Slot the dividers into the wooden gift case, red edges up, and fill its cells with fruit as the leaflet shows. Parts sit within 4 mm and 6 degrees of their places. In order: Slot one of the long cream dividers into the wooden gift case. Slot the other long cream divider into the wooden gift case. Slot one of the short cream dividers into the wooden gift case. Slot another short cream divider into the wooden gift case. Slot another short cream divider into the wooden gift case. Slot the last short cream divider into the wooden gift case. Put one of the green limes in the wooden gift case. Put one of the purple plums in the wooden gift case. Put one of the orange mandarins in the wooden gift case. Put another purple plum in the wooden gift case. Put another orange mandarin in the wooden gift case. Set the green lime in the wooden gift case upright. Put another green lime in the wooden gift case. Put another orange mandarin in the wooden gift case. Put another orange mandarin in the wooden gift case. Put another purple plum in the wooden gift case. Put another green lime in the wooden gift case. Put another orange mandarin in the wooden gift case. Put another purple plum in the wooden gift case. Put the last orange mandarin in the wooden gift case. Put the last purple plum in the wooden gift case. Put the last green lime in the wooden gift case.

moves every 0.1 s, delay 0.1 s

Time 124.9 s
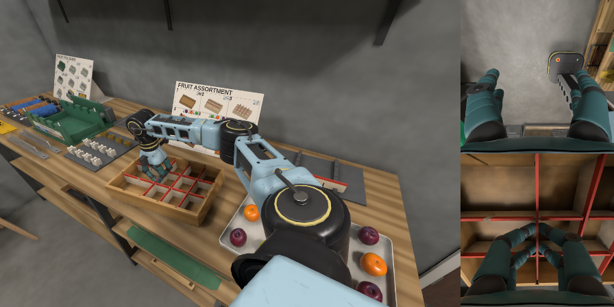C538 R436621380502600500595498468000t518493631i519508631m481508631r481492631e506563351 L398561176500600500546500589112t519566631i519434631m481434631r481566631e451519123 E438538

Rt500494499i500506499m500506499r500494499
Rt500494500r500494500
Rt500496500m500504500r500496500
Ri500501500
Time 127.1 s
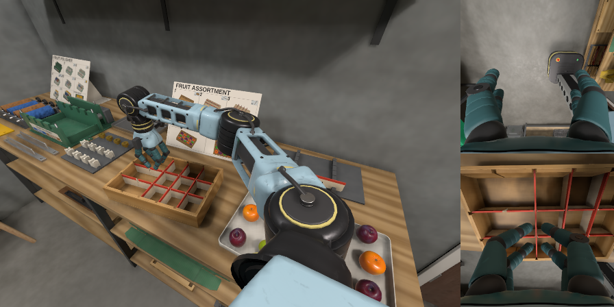C538 R435604380501600500595499468012t519485631i519514631m481514631r481486631e504557351 L397560176500600500546500589112t519566631i519434631m481434631r481566631e450519123 E438538

B532516455
B539519446
B544522438
B549525430
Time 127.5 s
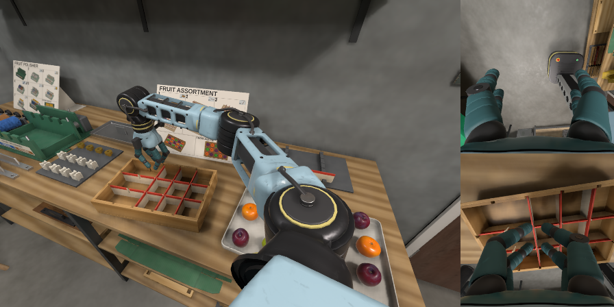C538 R435604380502600500595498468012t519485631i519514631m481514631r481486631e505557351 L397561176500600500546500589112t519566631i519434631m481434631r481566631e451519123 E438538

B554526425
B557527421
R500500500 B558527419
B558527419
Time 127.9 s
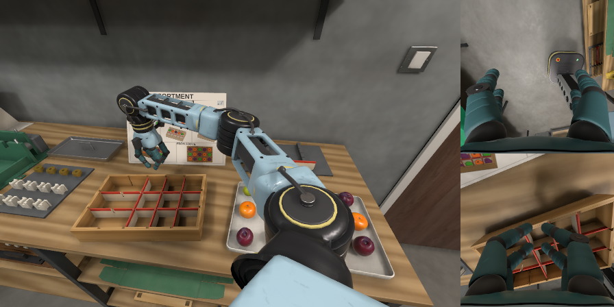C538 R436604380502600500595498468012t519485631i519514631m481514631r481486631e505557351 L397561176500600500546500589112t519566631i519434631m481434631r481566631e458519122 E438538

B557527421
B554526425
B550524430
B545522437
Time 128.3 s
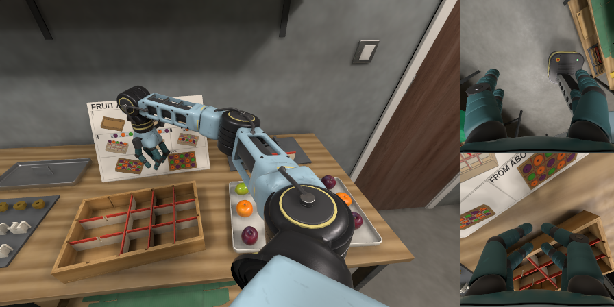C538 R436604380502600500595498468012t519485631i519514631m481514631r481486631e506557352 L398561176501600500546500589112t519566631i519434631m481434631r481566631e452519123 E438538

B539519445
B532516454
B525513465
B516509476
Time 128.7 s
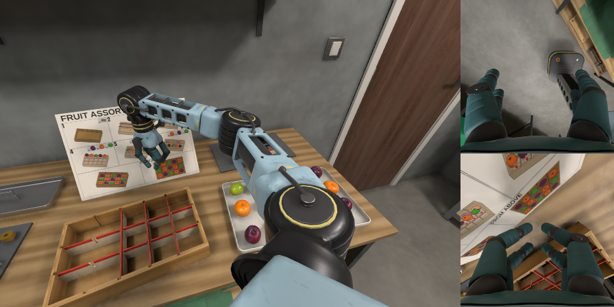C538 R436604380502600500595498468012t519485631i519514631m481514631r481486631e507557351 L398561176501600500546500589112t519566631i519434631m481434631r481566631e452519123 E438538

B508504488
hold
hold
hold
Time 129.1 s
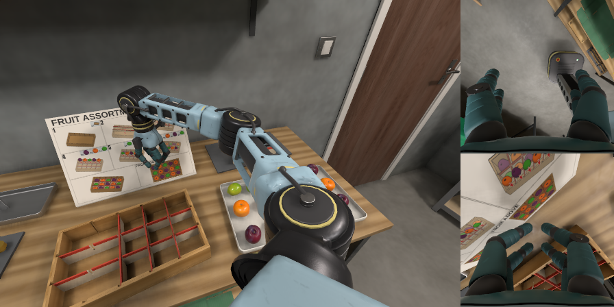C538 R436604380502600500595498468012t519485631i519514631m481514631r481486631e506557351 L398560176500600500546500589112t519566631i519434631m481434631r481566631e451519123 E438538

hold
hold
hold
hold
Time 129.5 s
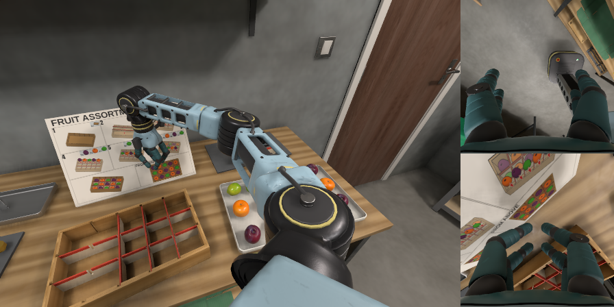C538 R436604380502600500595498468012t519485631i519514631m481514631r481486631e506557351 L398561176500600500546500589112t519566631i519434631m481434631r481566631e451519123 E438538

R516497497500503500500
R531495494500506500500
R549492491500510500500
R563490488500512500500
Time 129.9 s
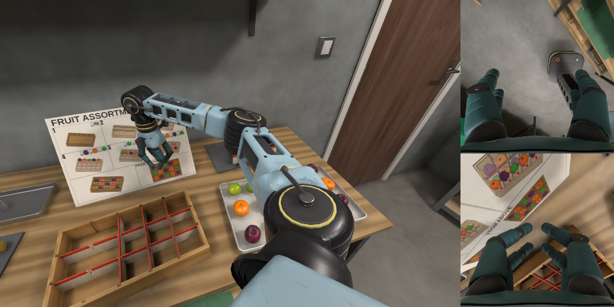C538 R442603379501600500593499463012t519485631i519514631m481514631r481486631e514557353 L398561176500600500546500589112t519566631i519434631m481434631r481566631e451519123 E438538

R572489486500514500500
R576488486499514500500
R577488487499515500500
R577489489499515500500
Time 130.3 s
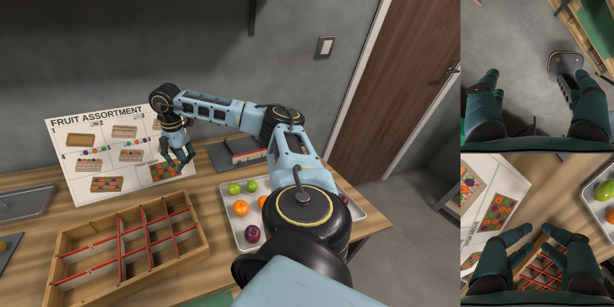C538 R464600375500600501587500450012t519485631i519514631m481514631r481486631e537554353 L398561176500600500546500589112t519566631i519434631m481434631r481566631e451519123 E438538

R578490494499516499500
R578491500499517499500
R577493510499517499500
R575494519499518500500e548486470
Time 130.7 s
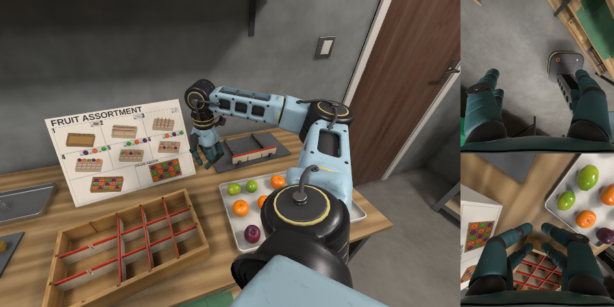C538 R487597375500600501577500436012t519485631i519514631m481514631r481486631e557548345 L397561176500600500546500589112t519566631i519434631m481434631r481566631e451519123 E438538

R571497530499518500500
R566499538499518500500
R560502547499517500500
R555503553500516499500
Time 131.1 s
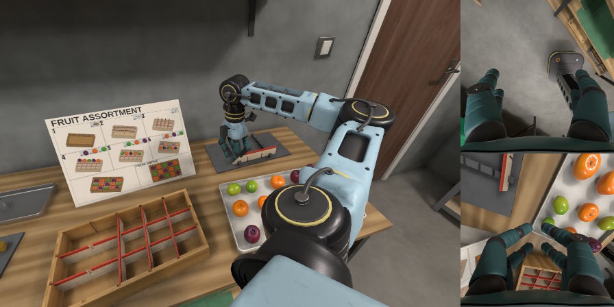C538 R510597388500600499561500421012t519485631i519514631m481514631r481486631e567545338 L397561176500600500546500589112t519566631i519434631m481434631r481566631e450519123 E438538

R551504558501516499500
R548505560501516499500
R546505562501515500500
R545507562501515500500
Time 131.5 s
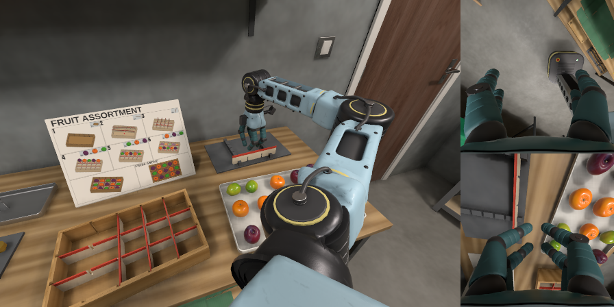C538 R523599405500600499549499413012t519485631i519514631m481514631r481486631e564546341 L397561176500600500546500589112t519566631i519434631m481434631r481566631e451519123 E438538

R543512556502513499500
R541519548502511499500
R534523535
R527523522502504499500
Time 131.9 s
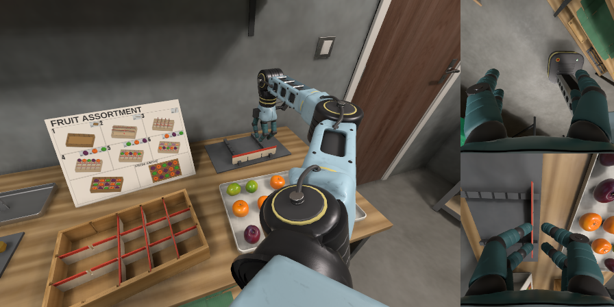C538 R535603421499600499538499407012t519485631i519514631m481514631r481486631e554550347 L397561176500600500546500589112t519566631i519434631m481434631r481566631e451519123 E438538

R517517512
hold
hold
hold
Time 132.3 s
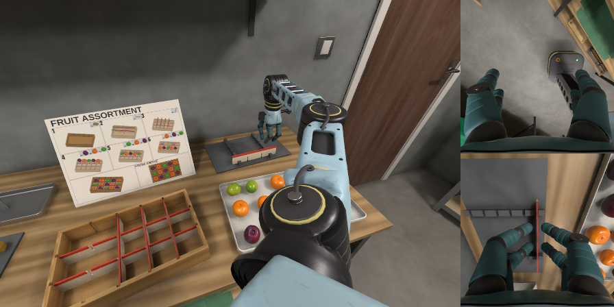C538 R539608424500600500537500407012t519485631i519514631m481514631r481486631e551551348 L397561176500600500546500589112t519566631i519434631m481434631r481566631e450519123 E438538

hold
hold
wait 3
R490505494
R480511490
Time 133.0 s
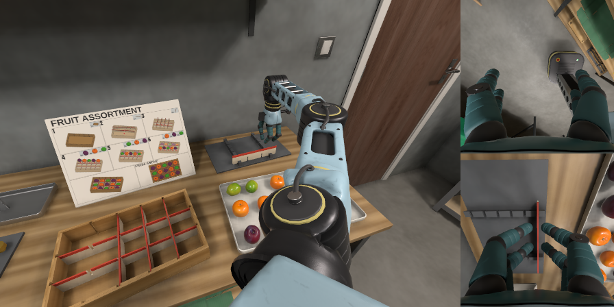C538 R539608424500600500537500407012t519485631i519514631m481514631r481486631e551551348 L397561176500600500546500589112t519566631i519434631m481434631r481566631e450519123 E438538

R470516486
R467518485
R471520486
R480521490
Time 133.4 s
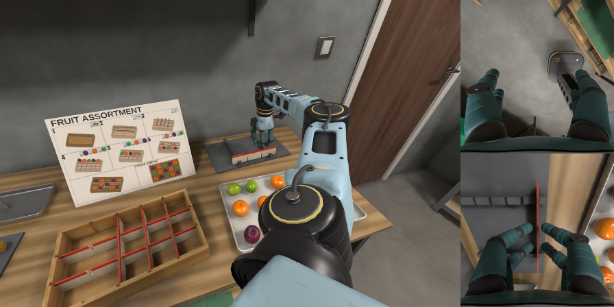C538 R529615420500600501537500407012t519485631i519514631m481514631r481486631e553551347 L397561176500600500546500589112t519566631i519434631m481434631r481566631e451519123 E438538

R489521494
R495520496
R499514498
hold
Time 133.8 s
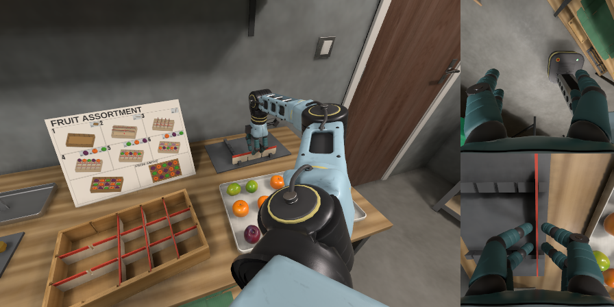C538 R527620419500600500537500407012t519485631i519514631m481514631r481486631e553551348 L397561176500600500546500589112t519566631i519434631m481434631r481566631e451519123 E438538

hold
Rt500504500i500496500m500495500r500504500
hold
Rt500504500i500496500
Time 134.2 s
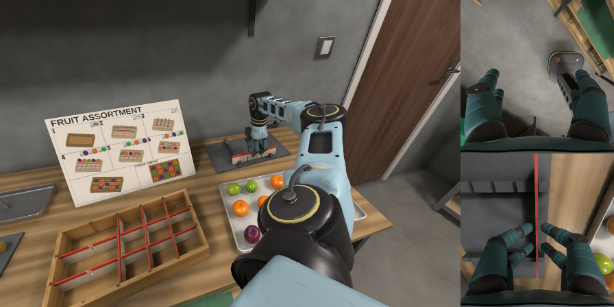C538 R527621419500600500537500407007t519488631i519511631m481511631r481488631e552552348 L397561176500600500546500589112t519566631i519434631m481434631r481566631e451519123 E438538

Rt500504500i500496500m500495500r500504500
Rt500504500i500496500m500495500r500504500
Rt500504500i500496500m500495500r500504500
Rt501500500i500500501m500499500r500499500
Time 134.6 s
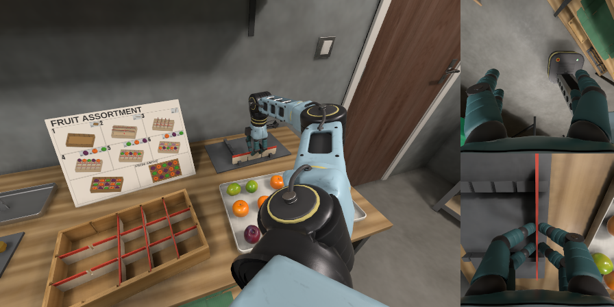C538 R527621419500600500537500407000t519492631i519508631m481508632r481491631e552552348 L397561176500600500546500589112t519566631i519434631m481434631r481566631e451519123 E438538

Rt500508496i500488494m500487493r500512494
Rt500516491i500476485m500475485r500524486
Rt500522487i500469478m500468477r500532479
Rt500520488m500469478r500530480
Ri500471480
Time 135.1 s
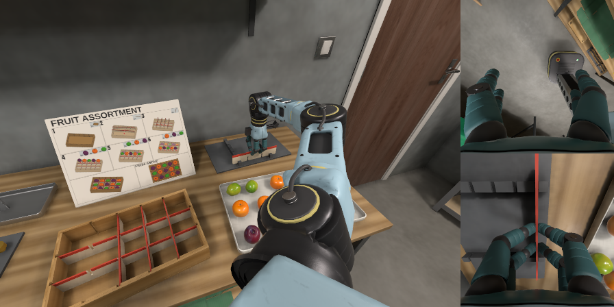C538 R527621419500600500537500407000t519493630i519506630m481506630r481493630e552552348 L397561176500600500546500589112t519566631i519434631m481434631r481566631e451519123 E438538

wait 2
R500489499
R500478499
R500463499
R499453497
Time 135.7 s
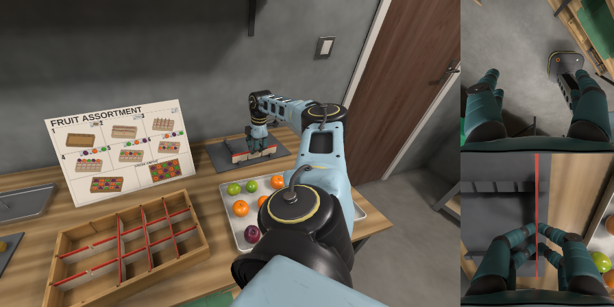C538 R527618419500600500537500407000t519493630i519506630m481506630r481493630e553551347 L397561176500600500546500589112t519566631i519434631m481434631r481566631e451519123 E438538

R494449492500498500500
R486452484500494500500e510497496
R472465471499488500500
R460479460499482500500
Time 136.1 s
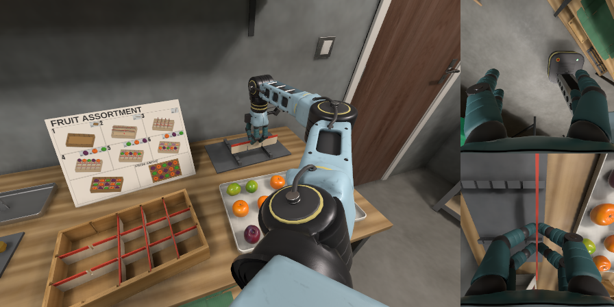C538 R524603416500600501540501408000t519493630i519506630m481506630r481493630e556549346 L397561176500600500546500589112t519566631i519434631m481434631r481566631e450519123 E438538

R451491451499478500500
R447497447499477500500
R446499445499476500500
R446500445499476500500
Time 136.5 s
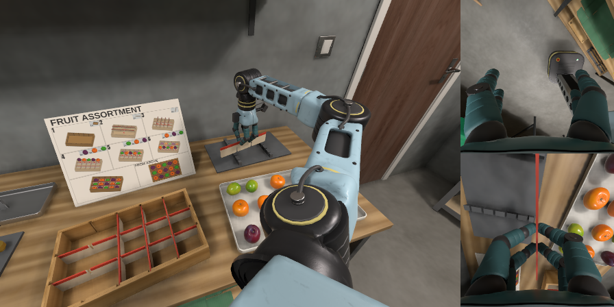C538 R509599402500600501559500419000t519493630i519506630m481506630r481493630e559547344 L397560176500600500546500589112t519566631i519434631m481434631r481566631e451519123 E438538

R445500445499476500500
R445500445499476501500
R445500445499476501500
R445501445499475501500
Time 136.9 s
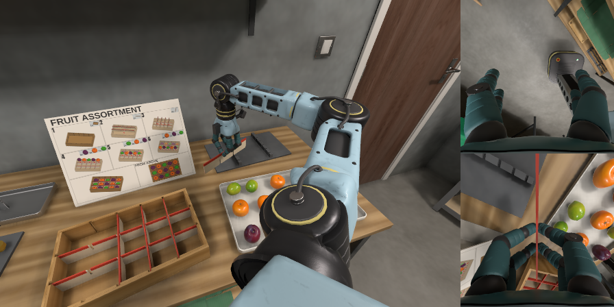C538 R493599386501600501577500436000t519493630i519506630m481506630r481493630e557548346 L397560176500600500546500589112t519566631i519434631m481434631r481566631e451519123 E438538

R445500445499475500500
R445501445499475500500
R445500445499476500500e462512516
R446500445499476501500e458511515
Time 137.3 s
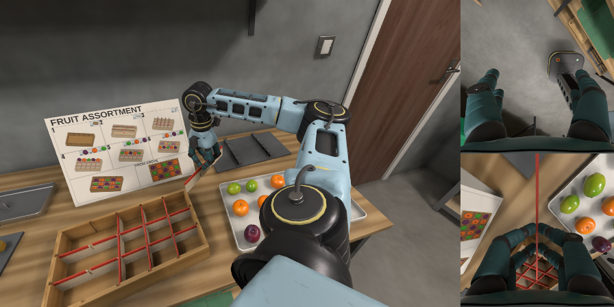C538 R476599370501600501591500459000t519493630i519506630m481506630r481493630e547552350 L397560176500600500546500589112t519566631i519434631m481434631r481566631e451519123 E438538

R446500446499476501500e453509513
R446500446499476501500
R446500446499476500500
R446500446500476500500
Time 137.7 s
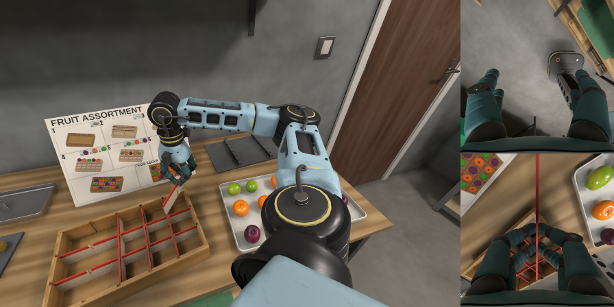C538 R459600353501600500599499483000t519493630i519506630m481506630r481493630e532555354 L397561176500600500546500589112t519566631i519434631m481434631r481566631e451519123 E438538

R446500446500476500500
R446499446500476501500
R446499447499476501500
R446500447499476501500
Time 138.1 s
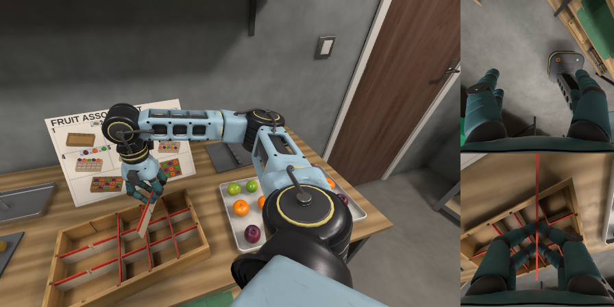C538 R442600337501600500600499509000t519493630i519506630m481506630r481493630e512558353 L398561176500600500546500589112t519566631i519434631m481434631r481566631e451519123 E438538

R446500447500476501500
R447501447500477501500t499519490i500470479
R451505451500480501500
R457510457500485501500
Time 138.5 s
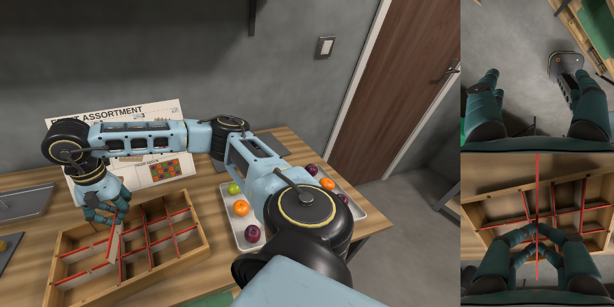C538 R425600320501600500594499534000t518493630i519506630m481506630r481493630e493560346 L398561176500600500546500589112t519566631i519434631m481434631r481566631e451519123 E438538

R466513466
R474513474
R484510484500498502500
hold
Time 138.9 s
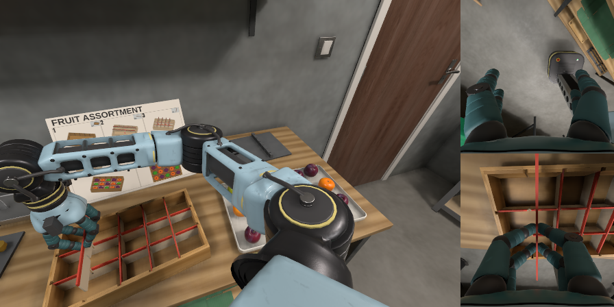C538 R414604309501600500590499543000t518493630i519506630m481506630r481493630e483561339 L398561176500600500546500589112t519566631i519434631m481434631r481566631e452519123 E438538

hold
hold
hold
hold
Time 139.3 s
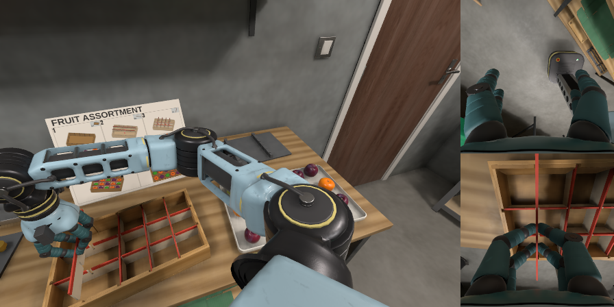C538 R413605308500600500590500544000t518493630i519506630m481506630r481493630e482561339 L398561176500600500546500589112t519566631i519434631m481434631r481566631e451519123 E438538

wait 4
R502500500
R502500501
hold
R502500501
hold
hold
R502504501500499499500
R501509502
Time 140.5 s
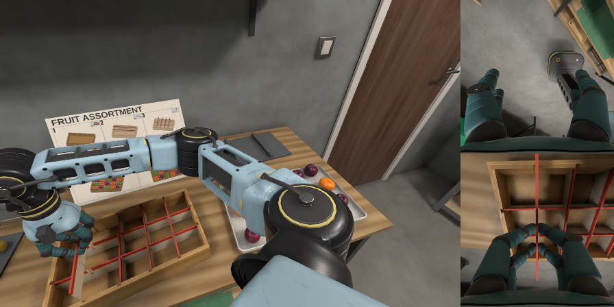C538 R413605308500600500590500544000t518493630i519506630m481506630r481493630e482561339 L398561176500600500546500589112t519566631i519434631m481434631r481566631e451519123 E438538

R501513502500499498500
R501514501500499499500
R502514501
R502515501
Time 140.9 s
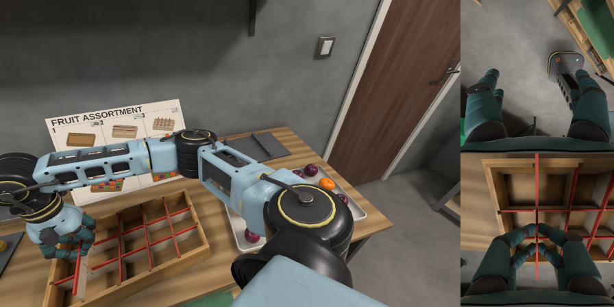C538 R413609309502600500589498545000t518493630i519506630m481506630r481493630e482563339 L398561176500600500546500589112t519566631i519434631m481434631r481566631e451519123 E438538

R502518501
R501521500
R501523500
R501523501
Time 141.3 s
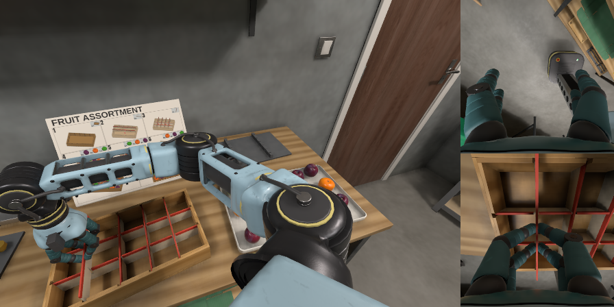C538 R413616309502600500589498545000t518493630i519506630m481506630r481493630e483565339 L398561176500600500546500589112t519566631i519434631m481434631r481566631e451519123 E438538

R502520501
R502515500
R502509500
hold
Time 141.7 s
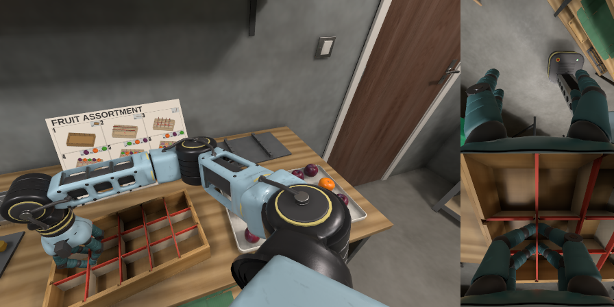C538 R413621309502600500589498545000t518493630i519506630m481506630r481493630e483567338 L398561176500600500546500589112t519566631i519434631m481434631r481566631e452519123 E438538

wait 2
R502502501
R502503501
R502504501
hold
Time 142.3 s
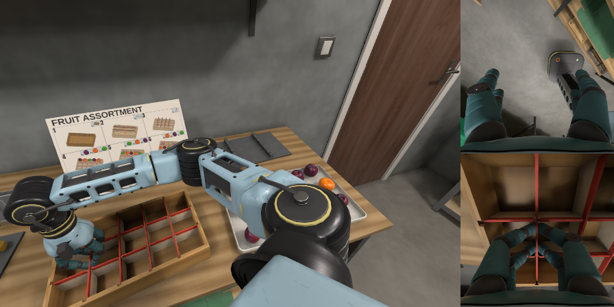C538 R413622309501600500589498545000t518493630i519506630m481505630r481493630e483568338 L398561176500600500546500589112t519566631i519434631m481434631r481566631e451519123 E438538

hold
R501500501
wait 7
Rt500518490i500472480m500471479r500529481
Rt500509496i500485492m500485492r500515492
Rt500499500i500501500m500501500r500499500
Rt500497500i500503500m500503500r500497500
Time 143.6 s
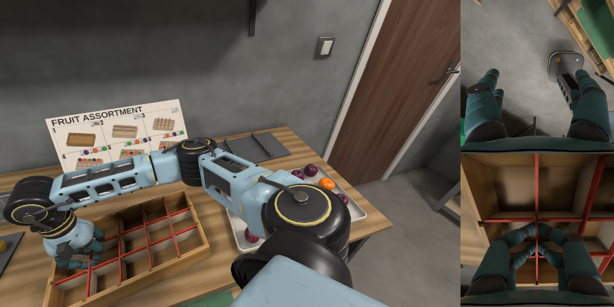C538 R413622309502600500589498545000t518492630i519507630m481506631r481492630e483568338 L398561176500600500546500589112t519566631i519434631m481434631r481566631e451519123 E438538

Rt500496500i500504500m500504500r500496500
R501500500
hold
Rt500499500i500503500m500503500
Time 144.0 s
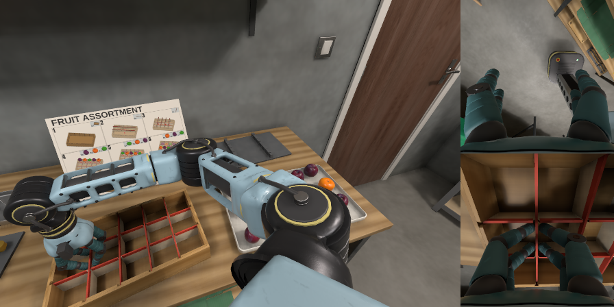C538 R413622309502600500589498545006t518488630i519511630m481510631r481488630e483568338 L398561176500600500546500589112t519566631i519434631m481434631r481566631e451519123 E438538

Rt500498500m500503500r500498500
Rt500498501i500503501r500498501
Rm500502501
hold
Rm500501500
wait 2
R502489501t500493500i500507500m500507500r500493500
R502477501t500484500i500516500m500517500r500484500
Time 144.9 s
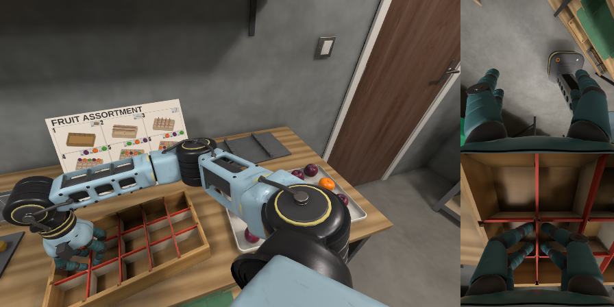C538 R413621309502600500589498545013t518485631i519515631m481515631r481485631e483567338 L398561176500600500546500589112t519566631i519434631m481434631r481566631e451519123 E438538

R503465502
R506459504500501500500i500511500m500511500
R513462508500506500500
R522469514501511500500
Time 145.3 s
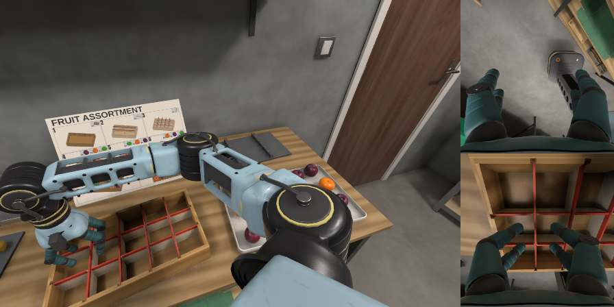C538 R414610310501600501590499544042t518471631i519529631m481529631r481471631e484563340 L398561176500600500546500589112t519566631i519434631m481434631r481566631e451519123 E438538

R533481521501517500500
R542489527502521501500
R547495530502524501500
R550498532502525501500
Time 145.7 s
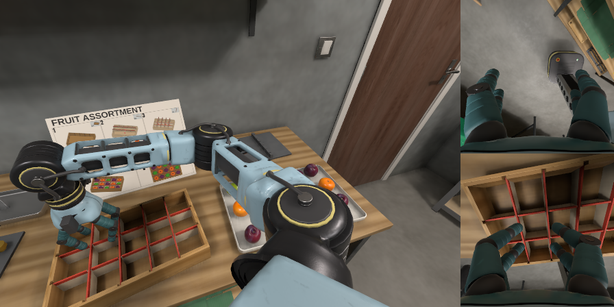C538 R425605317500600502597500525043t518470631i519530631m481530631r481470631e494562347 L398561176500600500546500589112t519566631i519434631m481434631r481566631e451519123 E438538

R551500532502526500500
R552500533502526500500
R552500533502526500500
R552500533502526500500
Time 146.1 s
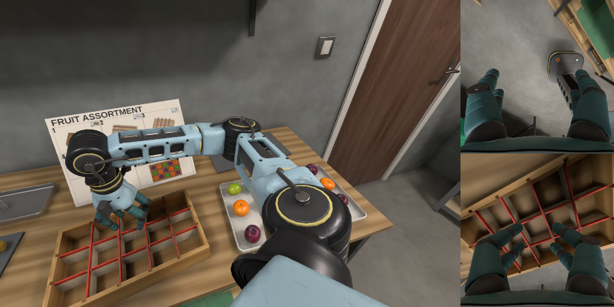C538 R440605327499600504600501498043t518470631i519530631m481530631r481470631e511561352 L398561176500600500546500589112t519566631i519434631m481434631r481566631e451519123 E438538

R552500533502526500500
R552500532502526500500
R552500532502526500500
R552499532502526500500
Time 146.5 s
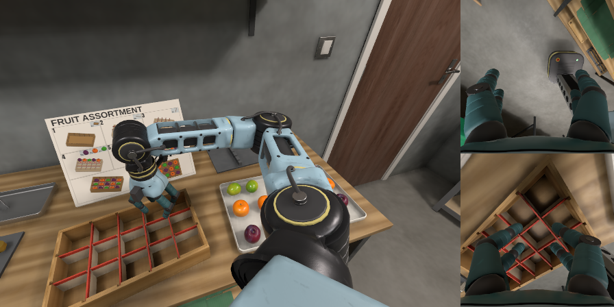C538 R457605339500600507595502468043t518470631i519530631m481530631r481470631e529558354 L397561176500600500546500589112t519566631i519434631m481434631r481566631e451519123 E438538

R552500533502526500500
R551499533502526500500
R551499532502526500500
R551499532502525500500
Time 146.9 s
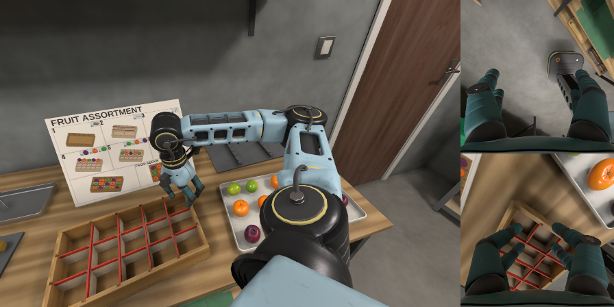C538 R471605348501600508584504446043t518470631i519530631m481530631r481470631e546553350 L397561176500600500546500589112t519566631i519434631m481434631r481566631e451519123 E438538

R551499532502525501500
R551499532503525501500
R551500532503526501500e541485474
R550501531503525500500
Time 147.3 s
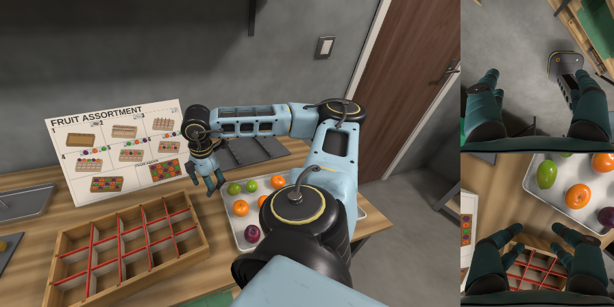C538 R486605358502599510566506425043t518470631i519530631m481530631r481470631e561546343 L397561176500600500546500589112t519566631i519434631m481434631r481566631e451519123 E438538

R546507530502522500500
R542514527501517500500
R534519522501511500500
R526520517
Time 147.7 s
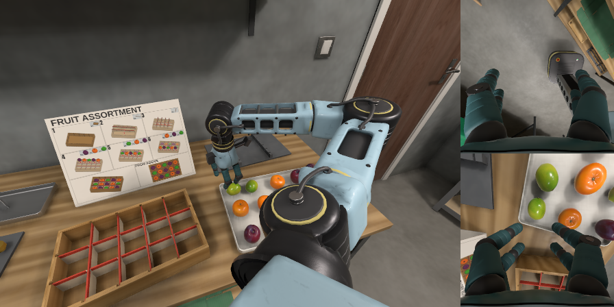C538 R499608367504599511550507413043t518470631i519530631m481530631r481470631e569543337 L397560176500600500546500589112t519566631i519434631m481434631r481566631e451519123 E438538

R516515510
hold
R503503502
hold
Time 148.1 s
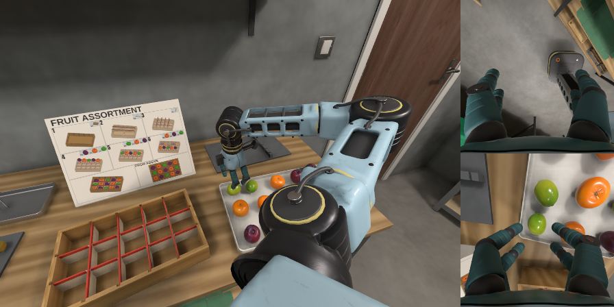C538 R503612370504599511548508413043t518470631i519530631m481530631r481470631e570542335 L397560176500600500546500589112t519566631i519434631m481434631r481566631e451519123 E438538

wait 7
R500499498
hold
hold
hold
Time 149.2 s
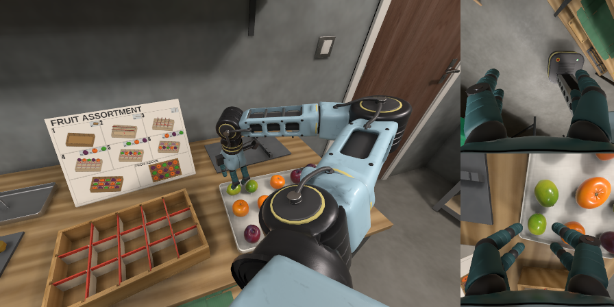C538 R503612370504599511548508413043t518470631i519530631m481530631r481470631e570542335 L397560176500600500546500589112t519566631i519434631m481434631r481566631e451519123 E438538

hold
R500511500500499500500
R501521501500498500500
R501530502500497500500
R502532502
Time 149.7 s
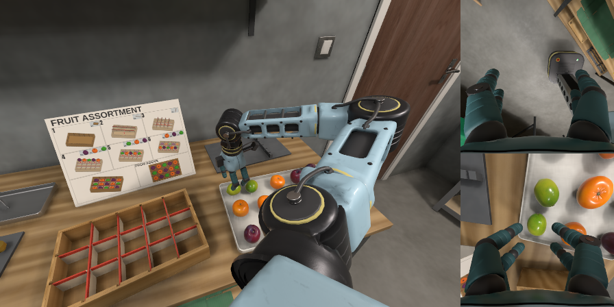C538 R503616370505599511549507413043t518470631i519530631m481530631r481470631e569543336 L397560176500600500546500589112t519566631i519434631m481434631r481566631e451519123 E438538

R502529502
R502524502
R501515501
R501508500
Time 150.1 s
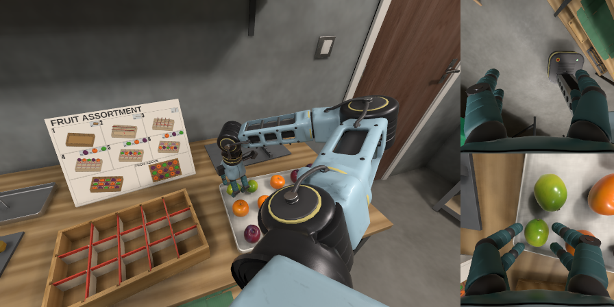C538 R503625371504599511550507414043t518470631i519530631m481530631r481470631e567543338 L397560176500600500546500589112t519566631i519434631m481434631r481566631e451519123 E438538

hold
Rt500505500i500495500m500495500r500505500
hold
Rt500505500i500495500m500495500r500505500
